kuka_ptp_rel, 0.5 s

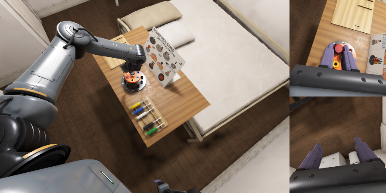R joints 43 49 -120 123 -36 -44 -1, 63 -173 171, -20 15 -97, -60 -80 0, 80. L joints 79 38 -119 76 -72 -35 31, 524 461 279, 16 62 -77, 97 -25 0, 23. Torso joints 747. Base. Camera 204 34 1014, 29 22 -93, 61 -79 0

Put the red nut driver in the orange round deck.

L: PTP_REL {A1 -2.69, A2 -1.24, A3 -0.32, A4 -3.56, A5 3.75, A6 0.21, A7 -2.07}
L: GRIP(0.0)
